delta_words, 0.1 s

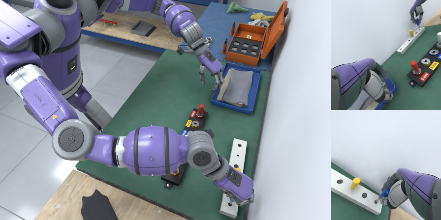R 195 643 267, 6 100 -3, 92 -7 -39, 12, tips 16 34 124, 24 61 125, 7 61 125, -10 43 56. L 186 629 737, 6 100 -4, -78 7 62, 35, tips 15 -22 124, 24 -72 125, 6 -72 125, -10 -40 66. Base. Camera 731, 0 73 68, 100 0 0

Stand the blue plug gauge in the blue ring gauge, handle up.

R left 10 up 4 away 5 close 12t501511497i499494499m500495498r500500500 L right 0 tipaway 0 close 1t500500500i500501500m500501500r500500500 B500500500
